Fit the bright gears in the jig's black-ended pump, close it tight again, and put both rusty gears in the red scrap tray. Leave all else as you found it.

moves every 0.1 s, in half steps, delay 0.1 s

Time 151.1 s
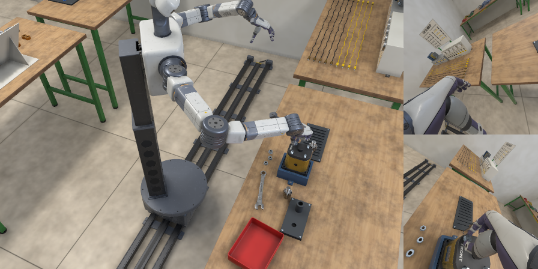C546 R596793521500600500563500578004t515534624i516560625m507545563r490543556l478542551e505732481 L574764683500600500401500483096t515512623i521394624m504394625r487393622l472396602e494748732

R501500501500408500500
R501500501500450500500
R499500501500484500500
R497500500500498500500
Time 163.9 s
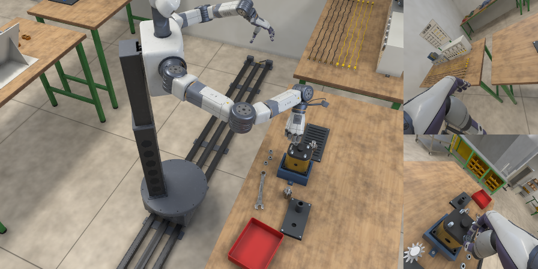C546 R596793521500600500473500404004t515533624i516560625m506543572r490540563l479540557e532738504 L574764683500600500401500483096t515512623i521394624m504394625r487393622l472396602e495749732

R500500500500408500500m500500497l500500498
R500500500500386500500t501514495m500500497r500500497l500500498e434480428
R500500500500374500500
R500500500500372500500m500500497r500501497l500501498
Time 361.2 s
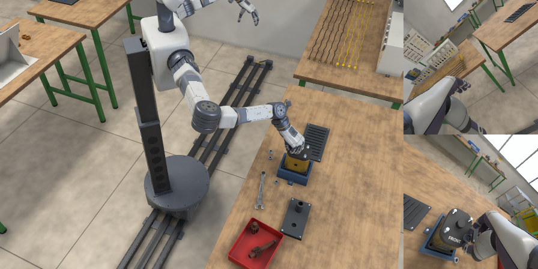C546 R590792507499600499587501452012t515528625i515566625m507543569r490541561l479540555e496718487 L563784767501600500408500539096t515510623i521397625m504396626r487396622l471397603e467752754

R501498499503426500500l500500504
R503498500503432497500
R504498499503438497500r500500502
R503498497501442499500r500499501
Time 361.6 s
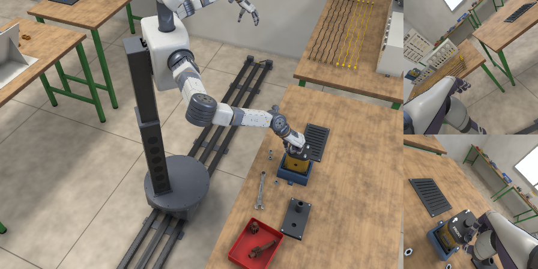C546 R590792508498600500600502502012t515528624i515567625m506543573r490541564l478539559e493711487 L563784767500600500408500539096t515510623i521397625m504396626r487396622l471397603e467752754

R501500499501440499500m500500501r500499501
R500500500500432500500
R501500501500426500500
R501498501501422499500
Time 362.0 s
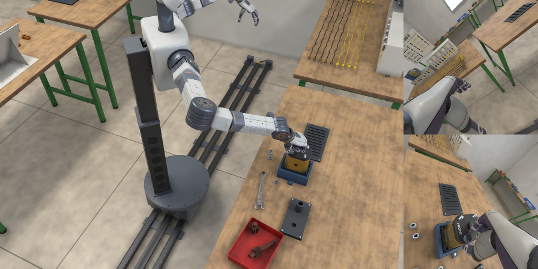C546 R590792507499600500591501542012t515528624i515567625m506543574r490540566l478539559e493716486 L563784767500600500408500539096t515510623i521397625m504396626r487396622l471397603e467752754

R501500501501408499500
R501500501500392500500t500502500i500498500
R501502501500392500500t500505500i500495500
R501502501500408500500
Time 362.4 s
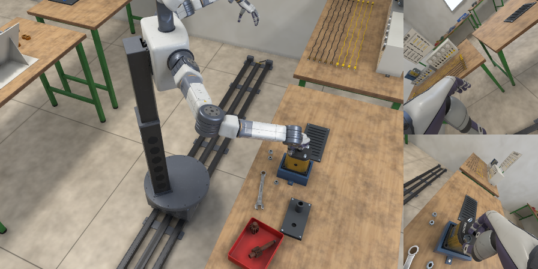C546 R590792507500600500557500582012t515528624i515566625m506543574r490540566l478539559e502727488 L563784767500600500408500539096t515510623i521397625m504396626r487396622l471397603e467752754

R500502500500436500500t500504500i500495500
R500500500499462501500t500501500i500498500
Rt500506498i501495498m500500499r500500499l501500499
R499500499499498501500t501511496i502490496m500500497r500500497l501500497
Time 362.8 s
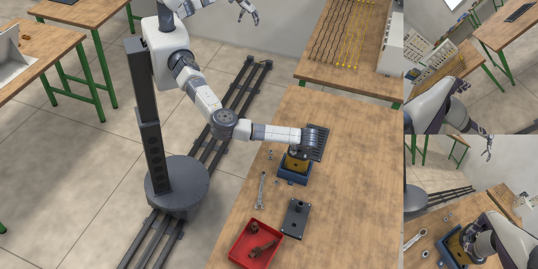C546 R590792508500600501503499600006t515531625i515561626m506543574r490540566l478539559e514736493 L563784767500600500408500539096t515510623i521397625m504396626r487396622l471397603e467752754

R499500499499522501500t501514495i502488495
R499500499499550501500i502488496m500500497r500500497l501500497
R499498499499584501500m500500497r500500497
R499498499499608499500m500500497l500500498
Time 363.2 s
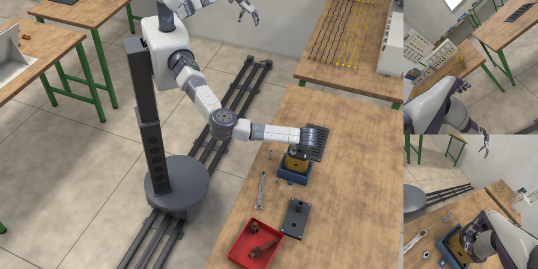C546 R590792508499600500516500599004t515533624i516560625m506543571r490540563l479539556e511734492 L563784767500600500408500539096t515510623i521397625m504396626r487396622l471397603e467752754

R499500499499610499500m500500497r500500497l500500498
R499500499500598497500
R499500499501588499500t503512497m500500497r500501497l500501498
R499500499500578500500
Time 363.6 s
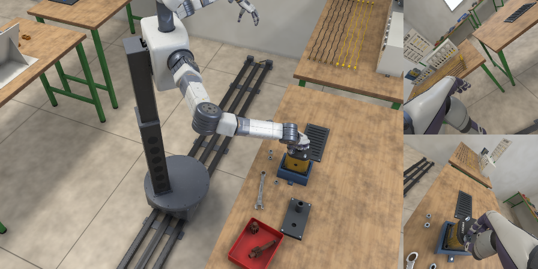C546 R590792508499600500571501571003t514534623i516560625m506544568r490540560l479539554e497720487 L563784767500600500408500539096t515510623i521397625m504396626r487396622l471397603e467752754

R499500499499568499500m500500497r500501498l500501498e484458504
R499500499499562499500
R497500500500558500500
R499500501500558500500t503512496m500501499r499501499l500501499e504484504
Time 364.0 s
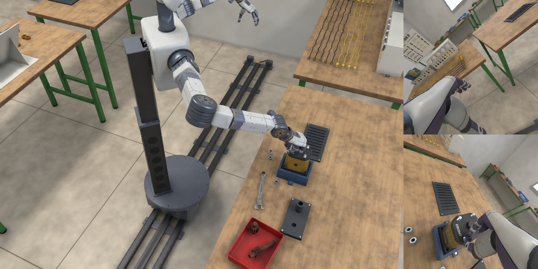C546 R590792507499600500598501522003t515534624i516561625m506544564r490541557l478541552e493711487 L563784767500600500408500539096t515510623i521397625m504396626r487396622l471397603e467752754

R499500501500564500500e500514497
R499500501500570500500e500542492
R500500500499574499500e509558492
R500500500497588500500
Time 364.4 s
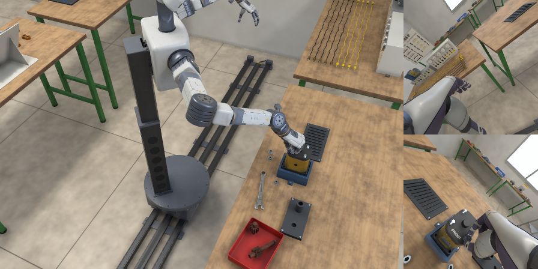C546 R590792508499600501598501479004t515534624i516561625m506545563r490542556l478542551e493713487 L563784767500600500408500539096t515510623i521397625m504396626r487396622l471397603e467752754

R500500500499608501500
R500500500499624501500
R500500500499628501500
R500500500499628501500e596590542
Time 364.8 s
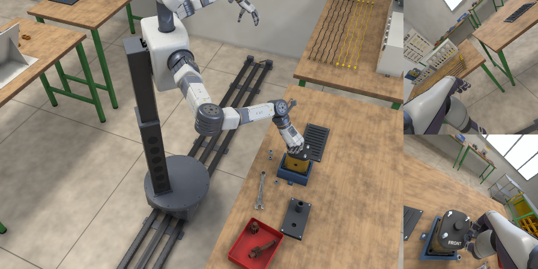C546 R590792507500600501562501422004t515534624i516560625m506545563r490542556l478542551e502726488 L563784767500600500408500539096t515510623i521397625m504396626r487396622l471397603e467752754

R500500500498628504500t503511497i501489497r500501500
R500500503498588504500t501505499i500495499
R500500503498532504500t500501500i500501500r500499500
R499500501499474501500t500498500i500503500r500499500
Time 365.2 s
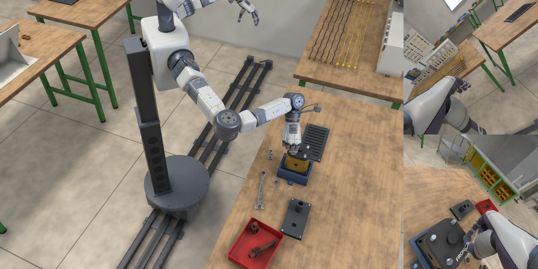C546 R590792507501600500488501401005t515533624i516560625m506545563r490543556l478542551e518741496 L563784767500600500408500539096t515510623i521397625m504396626r487396622l471397603e467752754

R497500500500432500500t501497500i500503500
R497500500500402500500
R499498499501384501500
R500500500501374501500t500499500m500500502r500500502l500499501
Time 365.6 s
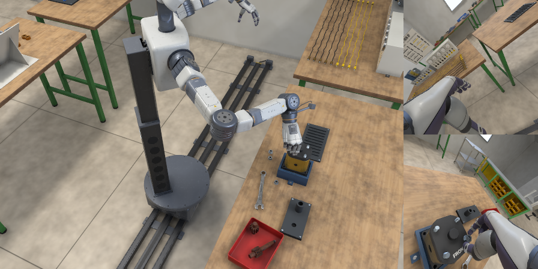C546 R590792508500600500515500401009t515530624i516563625m506545563r490542556l478542551e511735492 L563784767500600500408500539096t515510623i521397625m504396626r487396622l471397603e467752754

R500500500501372499500t500499500i500501500
R499498501501386499500m500500502r500500503l500500503e430430486
R499498499501404499500t500499500m500497504r500500504l501499503
R500498500501418499500t500499500i499501500m500497505r500499503l501499506e474452502
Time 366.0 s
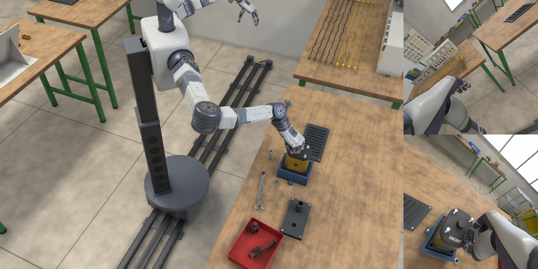C546 R590792508499600500588501453011t515529624i516565625m506544565r490541558l478541552e496719487 L563784767500600500408500539096t515510623i521397625m504396626r487396622l471397603e467752754

R501500499501424499500r500500502
R501498499501430499500m500500502r500500502
R503498497501438499500m500501502r500500502
R502498496501440499500r500500502l500500501
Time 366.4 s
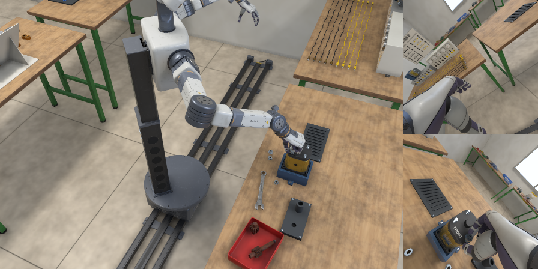C546 R590793508499600500600501498011t515528624i515566625m506541570r490541562l478540558e492712487 L563784767500600500408500539096t515510623i521397625m504396626r487396622l471397603e467752754

R501500499501438499500m500500502r500500502
R501500499501432499500m500500502r500500502
R501500501500424500500m500501502l501499501
R503500503500420500500r500499501
